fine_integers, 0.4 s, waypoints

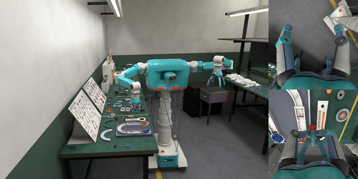R 533 -358 904, 0 0 -100, -71 70 0, 23, tips 0 -18 122, 17 0 123, 0 18 123, -18 0 123. L 392 359 1072, 0 0 -100, 0 -100 0, 126, tips 0 73 123, 73 0 123, 0 -73 123, -73 0 123. Base. Camera 1904 -409 1516, -95 3 -30, 4 100 -2
53318,-35798,90362,-12141,28940,-62,2281,0,-1840,12231,1716,0,12265,0,1782,12267,-1807,0,12289,39229,35949,107206,-31414,-15,-3,12610,0,7268,12314,7276,0,12310,0,-7277,12310,-7277,0,12310,0,0,0

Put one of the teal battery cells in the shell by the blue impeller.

53475,-35791,90273,-12150,28958,-48,832,0,-1102,11886,536,0,11697,0,544,11664,-480,0,11651,39416,35952,107131,-31414,-16,25,12610,0,7273,12311,7280,0,12308,0,-7278,12309,-7279,0,12308,10857,0,-6
